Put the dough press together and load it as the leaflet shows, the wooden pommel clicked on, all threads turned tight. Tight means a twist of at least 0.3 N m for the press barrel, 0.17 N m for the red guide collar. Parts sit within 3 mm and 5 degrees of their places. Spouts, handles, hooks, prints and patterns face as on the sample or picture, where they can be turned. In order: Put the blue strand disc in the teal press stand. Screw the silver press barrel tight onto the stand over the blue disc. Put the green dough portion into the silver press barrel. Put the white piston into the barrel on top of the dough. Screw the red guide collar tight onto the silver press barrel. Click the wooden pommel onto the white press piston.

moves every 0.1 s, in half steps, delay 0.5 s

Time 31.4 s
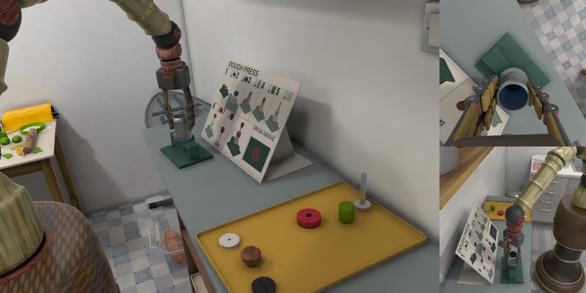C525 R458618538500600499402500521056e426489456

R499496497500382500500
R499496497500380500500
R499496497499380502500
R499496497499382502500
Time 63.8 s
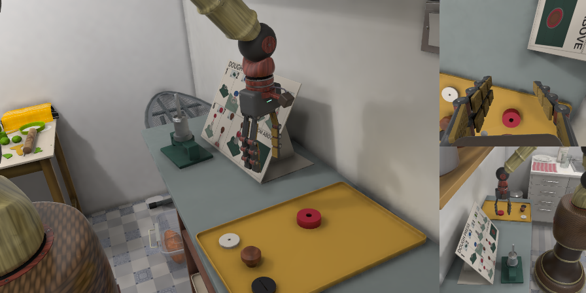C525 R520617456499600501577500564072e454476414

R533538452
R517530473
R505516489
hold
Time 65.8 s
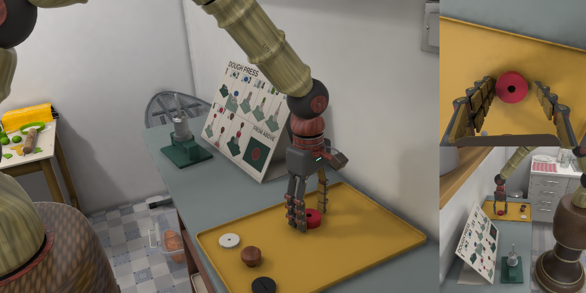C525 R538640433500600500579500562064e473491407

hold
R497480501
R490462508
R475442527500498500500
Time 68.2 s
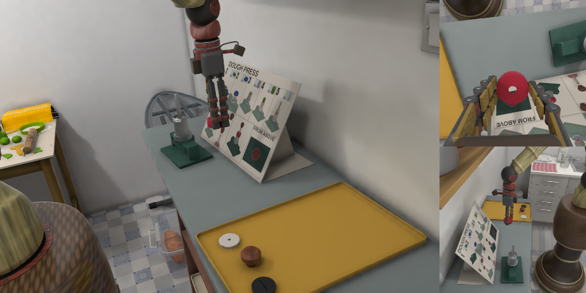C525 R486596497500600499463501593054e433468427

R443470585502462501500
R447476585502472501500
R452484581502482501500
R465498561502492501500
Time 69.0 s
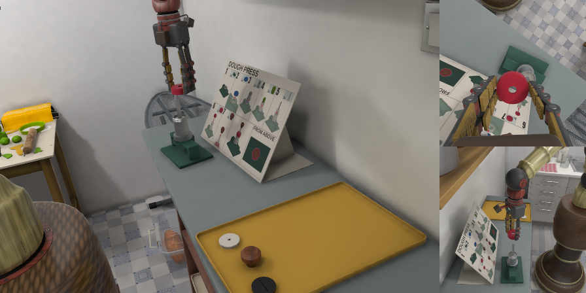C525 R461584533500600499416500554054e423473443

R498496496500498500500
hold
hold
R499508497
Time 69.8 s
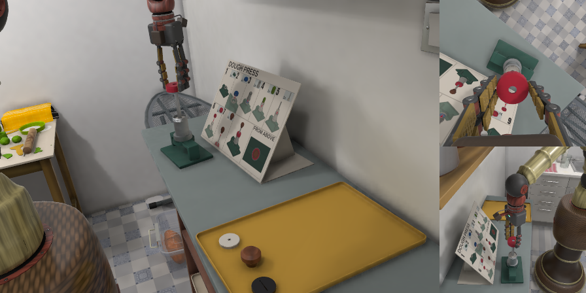C525 R458585539499600500415500552054e422476447

R499520497
R499528497
R499540497
R498550496
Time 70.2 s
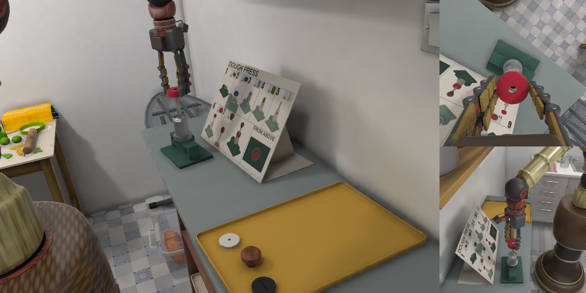C525 R458591538499600500415500552054e423478448

R498552496
R498540496
R499526497
R499516497
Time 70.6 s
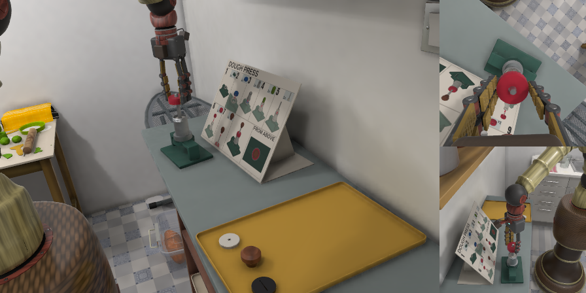C525 R458597538499600500415500552054e424480450

R499512494501508498500
R499506497501548498500
R499502497500590500500
R499502497500610500500
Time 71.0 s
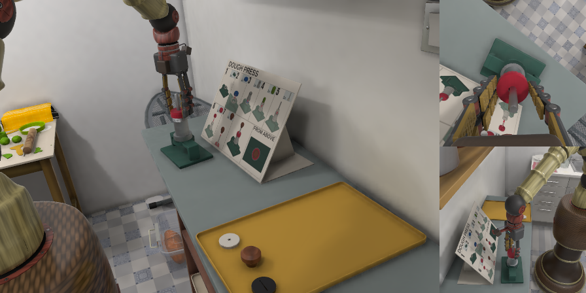C525 R458608538499600500415499552054e425484453

R499502497500614500500
R501502498500616500500
R501502498500616500500
R501502498500616500500
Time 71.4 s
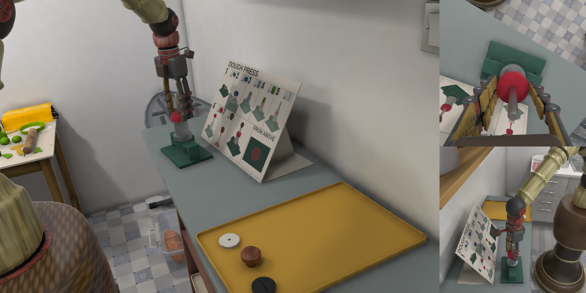C525 R458609538500600500445500584054e425485453

R501502498502616501500
R501502498502614501500
R501502498500614500500
R501502498500616500500
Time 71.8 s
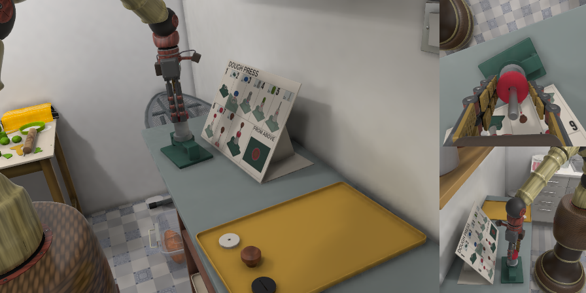C525 R458609538500600500516500599054e425485454

R501502498502616501500
R501502498502616501500
R501502498500614500500
R501502498500614500500
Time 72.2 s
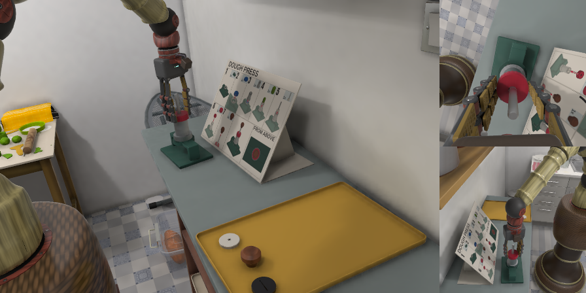C525 R458609538500600499585500553054e425485454

R501502498501616498500
R501502498501616498500
R501502498501616498500
R501502498501616498500
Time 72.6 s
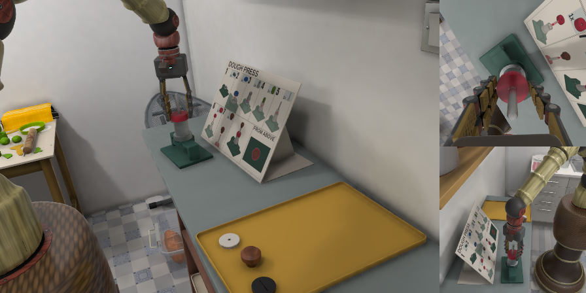C525 R458609538500600499596500471054e425486454

R501502498501614498500
R501502498501614498500
R501502498501616498500
R501502498501616498500
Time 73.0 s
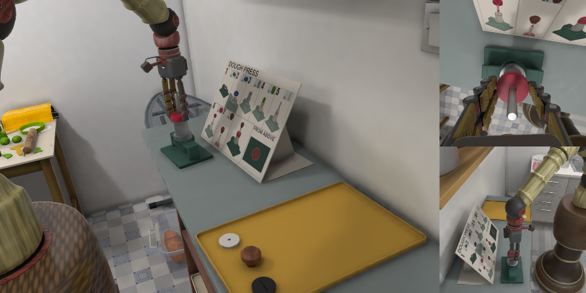C525 R458609538500600499541499409054e425485454

R501502498501616498500
R501502498501614498500
R501502498500614500500
R501502498500616500500
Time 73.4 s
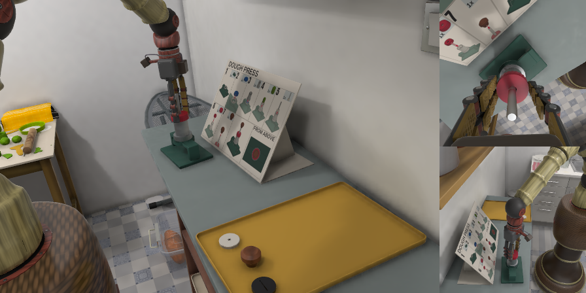C525 R458609538499600499450499414054e425485454

R502502497501608498500
R502502497501568498500
R501502498500526500500
hold
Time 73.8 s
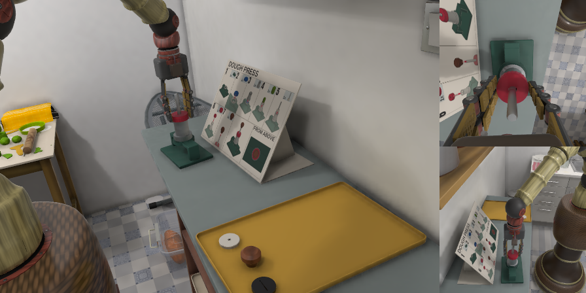C525 R458609538499600500405499470054e425486454

hold
R502502497500500500511
hold
hold
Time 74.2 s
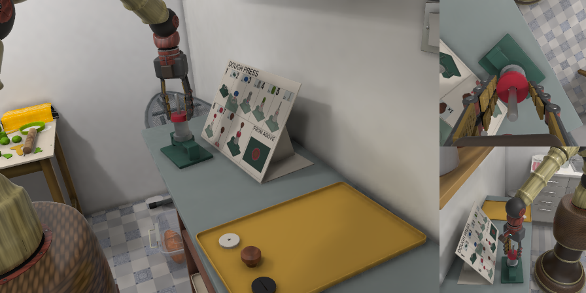C525 R458609538499600500402499521054e425486454

hold
R499500497
hold
R496492495501492498500
R498492496501452498500
R499494497500408500500
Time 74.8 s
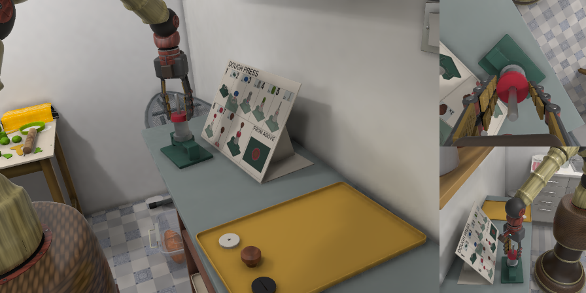C525 R459610538499600499402499521061e426486454

R499496497500386500500
R499498497500382500500
R499496497500382500500
R499494497500382500500
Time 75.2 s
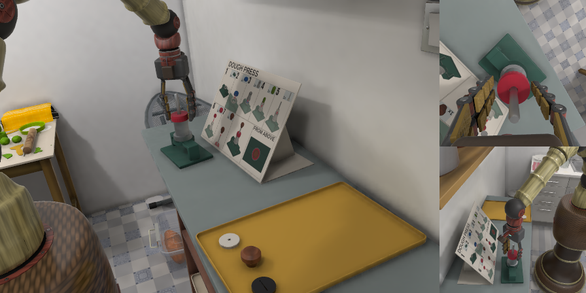C525 R459610538500600500401500515065e425485453

R499494497500382500500
R499496497500382500500
R499496497500382500500
R498496496500382500500
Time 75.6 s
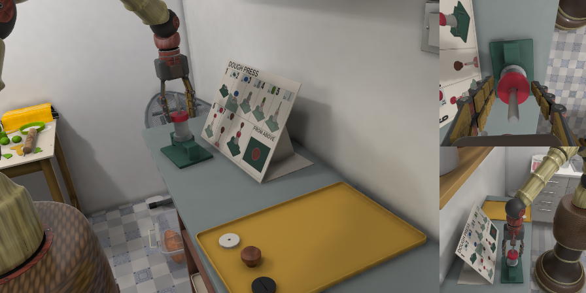C525 R459610538500600500430500429065e425485453

R498496496500382500500
R498496499500382500500
R498496499500382500500
R499496497500382500500
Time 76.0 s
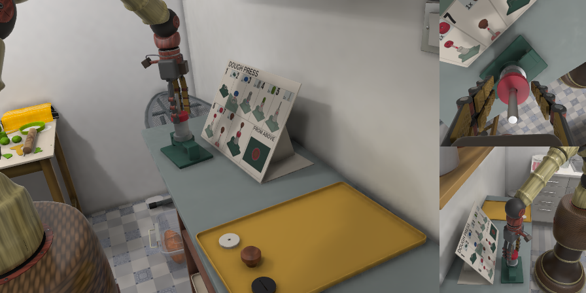C525 R459610538500600500500500400065e425485453

R499496497500382500500
R499496497500390500479
R498496496500430500500
R498496496501474498500
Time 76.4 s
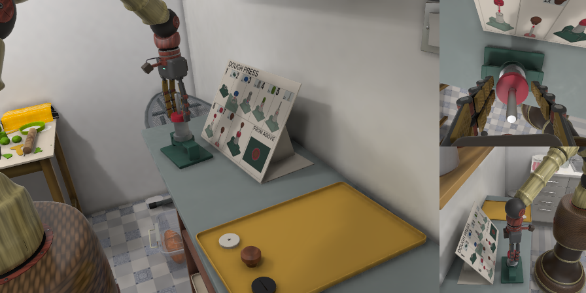C525 R459610538500600499577500436065e425486454

Re505502515
hold
hold
hold
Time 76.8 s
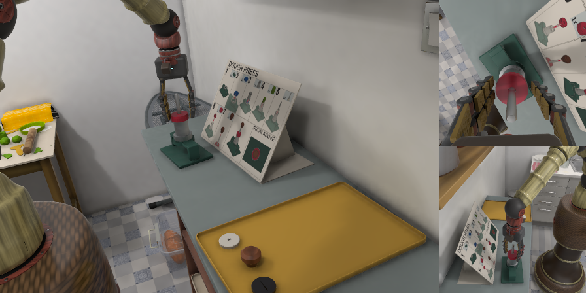C525 R459610538500600499599501513065e425486454

hold
hold
hold
R501496498500508500500
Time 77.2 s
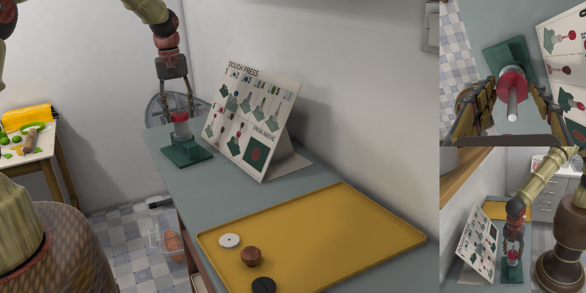C525 R458609538500600499598500517055e425485454

R501496498500550500500
R501496498502594501500
R501498498502614501500
R501498498500618500500
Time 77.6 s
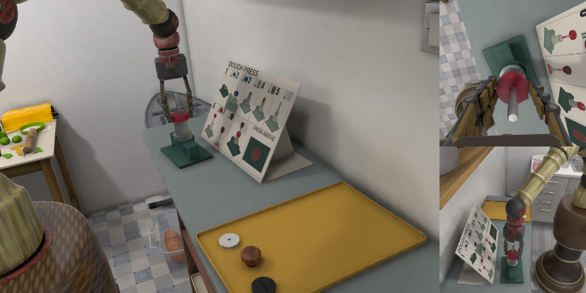C525 R458609538500600499598500517054e425485454

R501498498500620500500
R501498498502620501500
R501498498503620499500
R501498498501620498500
